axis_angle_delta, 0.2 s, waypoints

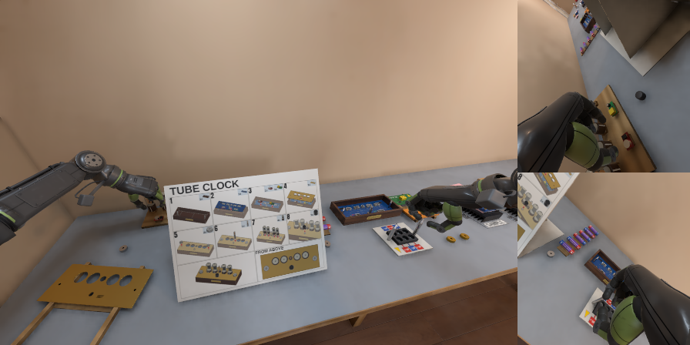R 536 -322 975, -1 0 -100, 84 55 -1, 4, tips 17 33 106, 18 61 108, 7 44 74, -10 40 66, -22 39 59. L 519 488 900, 23 12 -96, -42 91 1, 25, tips 15 -19 124, 15 -75 125, 6 -43 74, -10 -40 66, -21 -39 59. Base. Camera 110 20 1338, 84 18 -52, 21 -98 0

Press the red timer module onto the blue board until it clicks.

right position: 0.0 0.0 0.0; rotation: 0.95 0.30 0.02 0.1; gripper: 0.4; thumb: 0.0 0.0 0.0; index: 0.0 0.0 0.0; middle: 0.0 0.0 -0.1; ring: 0.0 -0.1 -0.1; little: 0.0 0.0 0.0
left position: 0.0 0.0 -0.2; gripper: 2.5; thumb: 0.0 0.0 0.0; index: 0.0 0.0 0.0; middle: 0.0 0.0 0.1; ring: 0.1 0.0 0.0; little: 0.0 0.0 0.0
base: 0.0 0.0 0.0
